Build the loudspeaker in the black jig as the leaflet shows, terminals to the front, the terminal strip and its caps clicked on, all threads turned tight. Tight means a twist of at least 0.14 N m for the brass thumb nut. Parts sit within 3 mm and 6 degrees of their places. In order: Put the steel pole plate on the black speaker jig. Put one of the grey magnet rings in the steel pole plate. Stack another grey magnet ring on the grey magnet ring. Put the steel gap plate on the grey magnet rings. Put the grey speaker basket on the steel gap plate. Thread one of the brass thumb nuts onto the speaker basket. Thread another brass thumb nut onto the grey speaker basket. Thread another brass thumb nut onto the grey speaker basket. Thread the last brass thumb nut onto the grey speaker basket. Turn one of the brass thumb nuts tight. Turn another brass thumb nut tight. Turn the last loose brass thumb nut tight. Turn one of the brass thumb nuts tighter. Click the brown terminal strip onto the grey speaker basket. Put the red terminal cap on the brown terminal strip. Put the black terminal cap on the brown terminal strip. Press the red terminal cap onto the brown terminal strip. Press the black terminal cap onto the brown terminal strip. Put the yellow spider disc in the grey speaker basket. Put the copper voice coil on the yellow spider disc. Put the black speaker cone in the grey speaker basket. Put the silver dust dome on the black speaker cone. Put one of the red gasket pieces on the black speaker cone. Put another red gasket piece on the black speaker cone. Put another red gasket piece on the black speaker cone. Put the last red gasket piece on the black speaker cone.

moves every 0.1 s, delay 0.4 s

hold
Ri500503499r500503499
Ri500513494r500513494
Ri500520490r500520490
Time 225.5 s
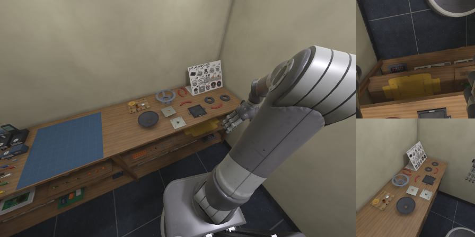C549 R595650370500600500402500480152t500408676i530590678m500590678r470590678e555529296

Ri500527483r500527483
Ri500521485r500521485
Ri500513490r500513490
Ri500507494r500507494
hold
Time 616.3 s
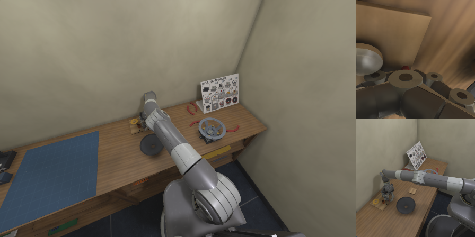C549 R430709406477586454556473422008t500472663i530446561m500503675r470445558e475616350

Rt500493502i500501500r500501500
Rt500495501i500501500m500501501r500500499
Rt500496500i500500499
Rt500497499
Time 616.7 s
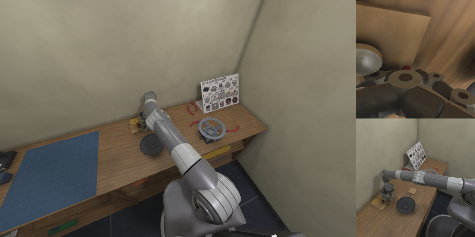C549 R430708406477586454556473422013t500469666i530446561m500506677r470445559e475615350

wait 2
R501496500t500496503
R501491500t500496504
R500490500502501501500t500498504
R501493499505501502500m500501500
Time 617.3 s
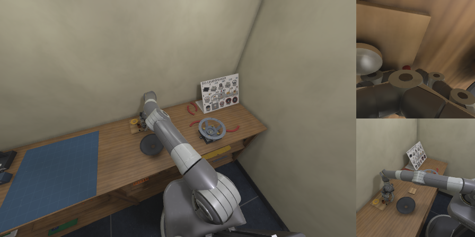C549 R430708406477586454556473422016t500467664i530446561m500507677r470445558e475615350

R501496498509502505500m500501499
R502498496512503507500
R503499495513504507500t500501500m500501500
R503500496514504507500m500501500
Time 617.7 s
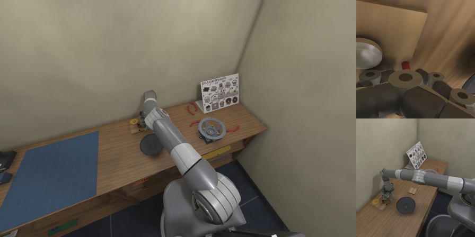C549 R430705406475587457556477420020t500464668i530446561m500507677r470445558e473609347

R503501497513504507500
R503500497510503505500
R501500498506501503500
hold
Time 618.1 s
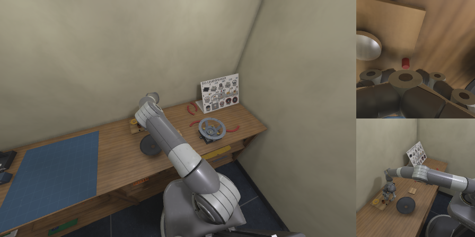C549 R431705405465590473553496415020t500464669i530446561m500508677r470445558e468591339

hold
hold
R501500500t500489502m500496497
Rt500495501m500492495
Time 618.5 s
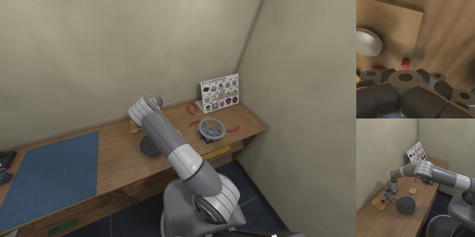C549 R431705404458589486550510414020t500464669i530446561m500508677r470445558e468585335

Rm500492495
Rm500494495
hold
hold
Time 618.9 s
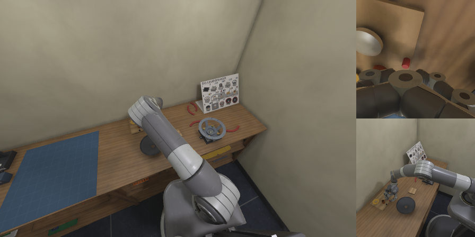C549 R431705404458589486550510414020t500459670i530446561m500503673r470445558e467585335

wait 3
R500504500501501500500t500498499
R501509499502501501500
R500510499
R501507500t500500499
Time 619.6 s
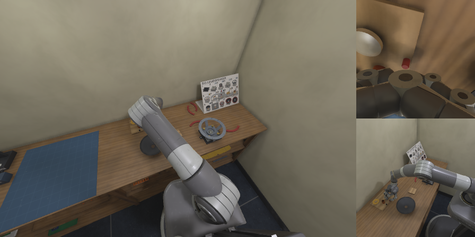C549 R431705404458589485550510414015t500459670i530446561m500498669r470445558e468585335

R500504500e497504499
Rt500501500
Rt500502499
hold
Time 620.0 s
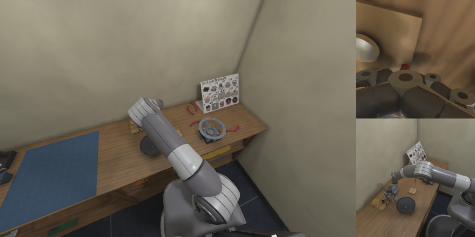C549 R431709404457589487550512414017t500458669i530446561m500498669r470445558e467586335

Rt500503500
Rt500506499
hold
Rt500506499
Rt500506499
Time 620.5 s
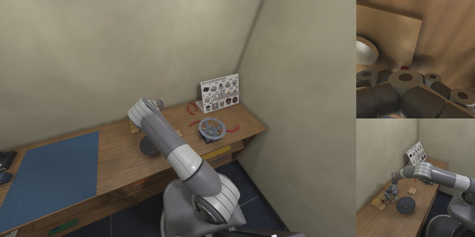C549 R431709404457589487550512414015t500460668i530446561m500498669r470445558e466587335

Rt500506499
Rt500506499
Rt500506499
Rm500498499
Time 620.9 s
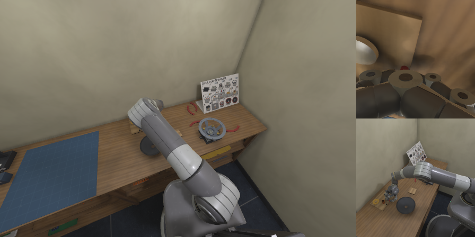C549 R431709404457589487550512414008t500467667i530446561m500498669r470445558e466587335

Rt500506499m500497499
hold
Rm500496498
Rm500496498
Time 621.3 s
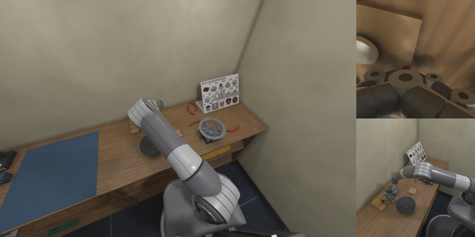C549 R431709404457589487550512414006t500470667i530446561m500499670r470445558e466587335

hold
R500500500
R500499500
R500498500
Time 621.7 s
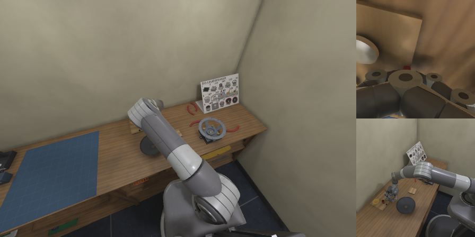C549 R431709404457589488550512414005t500472667i530446561m500500670r470445558e466587335

R500498501
R499499502
R499500502t500503499m500498499
R499501502t500503499
R499501502m500499499
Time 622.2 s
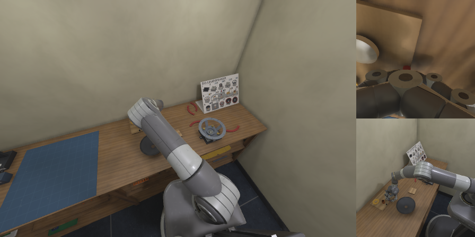C549 R431709404457589487550512414003t500473666i530446561m500499670r470445558e467586335

hold
Rm500499499
hold
hold
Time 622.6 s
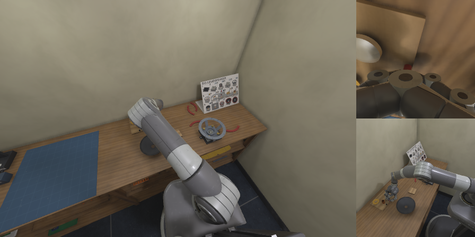C549 R431708405457589487550512414000t500475666i530446561m500498669r470445558e467587335

hold
hold
hold
Rm500498500
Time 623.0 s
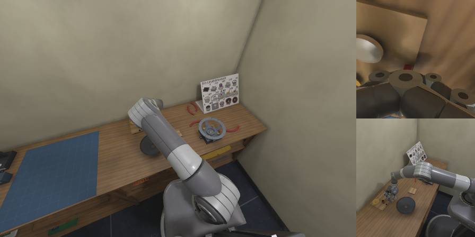C549 R431709405457589488550512414000t500476666i530446561m500498669r470445558e467587336

hold
hold
Rt500498500m500501501
Rm500503502
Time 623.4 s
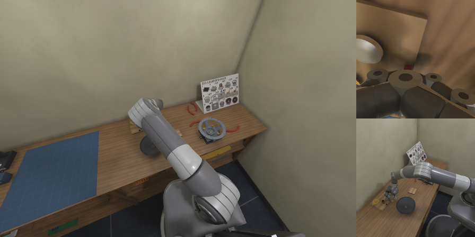C549 R431709405457589487550512414001t500474666i530446561m500499669r470445558e467587336

Rm500504502
Rt500498500
Rt500498500i500500499m500501500r500500499
Rt500498500i500500499m500499500r500500499
Rt500498500i500501500r500501500
Rt500498500i500501500r500501500
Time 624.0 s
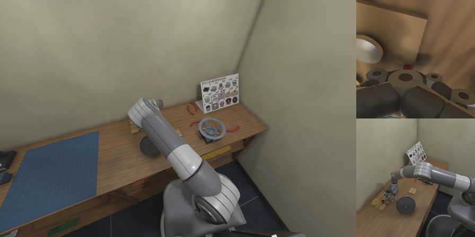C549 R431709405457589487550512414005t500473666i530446561m500501671r470445558e467587335

Rt500498500i500501500m500500501r500501500
Rt500498500i500500499r500500499
Rt500497500i500500499r500500499
Rt500497500
Rt500497500
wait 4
